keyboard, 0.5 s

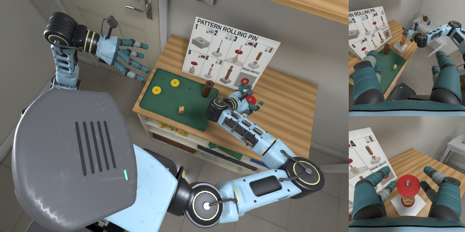R 360 657 311, 83 38 41, 45 0 -90, 67, tips 19 -42 131, 19 41 131, -19 38 132, -19 -31 132. L -81 466 339, 89 44 -7, 10 -36 -93, 112, tips 19 66 131, 19 -66 131, -19 -66 131, -19 66 131. Base. Camera 894, 4 95 32, 100 -4 0

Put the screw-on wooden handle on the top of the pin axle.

R> a41 r11 s13 i2 e4 j9 x1 thumb 0 3 0 index 0 -2 0 middle 0 2 -1 ring 0 -10 -1
